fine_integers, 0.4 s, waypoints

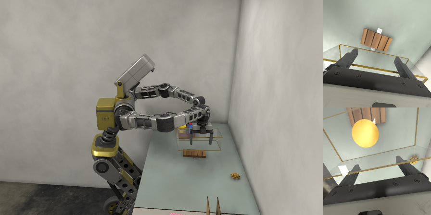R 504 -245 171, 0 0 -100, 100 -6 0, 104. L 513 -95 170, 0 0 -100, 100 -6 0, 105. Base. Camera 124 -1676 938, 9 93 -35, 100 -9 2
50417,-24500,17114,22807,21516,7,10384,51262,-9481,17004,22838,21547,-42,10464,0,0,0

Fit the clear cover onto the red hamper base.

50423,-24357,17148,22797,21563,-64,10375,51196,-9655,17073,22702,21703,-9,10437,0,0,499
